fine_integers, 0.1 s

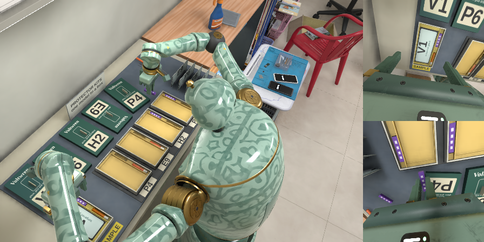R 538 -194 888, 0 -1 -100, -8 100 -1, 12. L 432 402 978, -1 1 -100, 0 -100 -1, 110. Base. Camera 31 617 1898, 24 -58 -78, -86 -50 11
53764,-19431,88797,1185,-31349,93,1182,43218,40167,97781,-31352,-7,155,11000,0,0,0

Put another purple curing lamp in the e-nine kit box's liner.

51826,-14586,89139,912,-31384,-33,781,43206,40170,97787,-31359,-5,147,11000,16,21,-1
